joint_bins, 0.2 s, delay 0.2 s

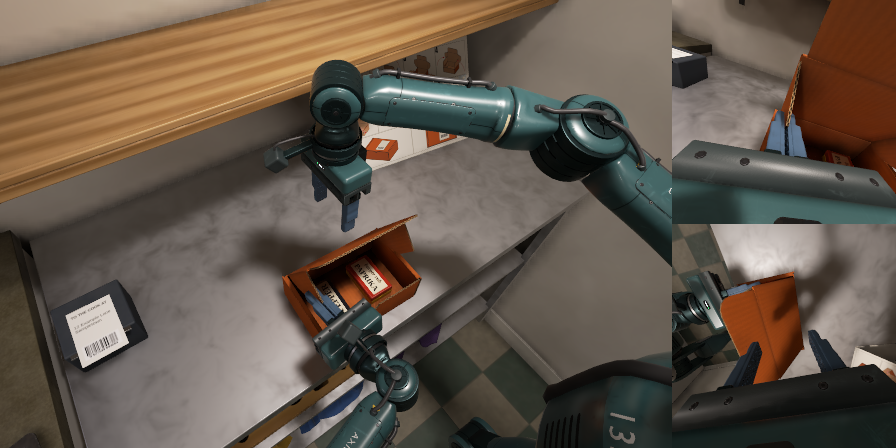R joints 108 -5 -97 47 109 -96 -37, 538 41 274, -1 -2 -100, 100 -2 -1, 66. L joints 35 35 -74 120 -37 -80 87, 493 111 120, 99 5 -16, 6 -100 7, 2. Torso joints 442. Base. Camera 220 293 751, 48 -39 -79, -59 -81 4

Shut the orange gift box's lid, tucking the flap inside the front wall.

128 139 126 159 126 139 149 153 128 128 128 128 128 128 128 0 128 128 128 128
